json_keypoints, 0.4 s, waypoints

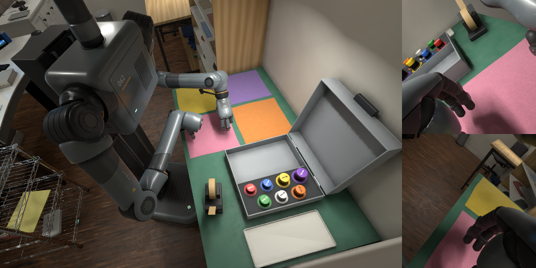R 212 108 805, 0 0 -100, -40 92 0, 49, tips 17 14 124, 27 80 125, 6 80 125, -13 40 66. L 359 175 805, -1 0 -100, -40 92 1, 49, tips 17 -14 123, 27 -80 125, 6 -80 124, -13 -41 67. Base. Camera 476 -449 1599, -22 55 -80, 97 19 -13
{"right": {"points": [211.9, 108.3, 924.9, 226.0, 76.2, 805.1, 198.2, 139.7, 804.8], "thumb": [16.7, 14.2, 123.7], "index": [26.6, 80.0, 124.7], "middle": [5.6, 80.0, 124.7], "ring": [-13.1, 40.5, 66.3]}, "left": {"points": [359.8, 174.7, 925.4, 345.3, 206.9, 805.6, 373.1, 143.2, 805.3], "thumb": [17.2, -14.0, 123.4], "index": [26.5, -79.9, 125.0], "middle": [5.6, -80.0, 124.4], "ring": [-13.1, -40.7, 66.7]}, "base": [0.0, 0.0, 0.000]}

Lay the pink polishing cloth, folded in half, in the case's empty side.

{"right": {"points": [213.1, 109.0, 918.0, 227.3, 76.8, 798.1, 199.4, 140.5, 797.9], "thumb": [16.4, 13.8, 123.7], "index": [26.7, 79.4, 124.9], "middle": [5.6, 79.3, 124.7], "ring": [-13.3, 40.4, 66.4]}, "left": {"points": [360.5, 174.0, 918.8, 346.0, 206.4, 799.0, 374.0, 142.6, 798.7], "thumb": [17.2, -13.6, 123.4], "index": [26.7, -79.7, 125.0], "middle": [5.6, -79.3, 124.3], "ring": [-13.1, -41.0, 66.8]}}
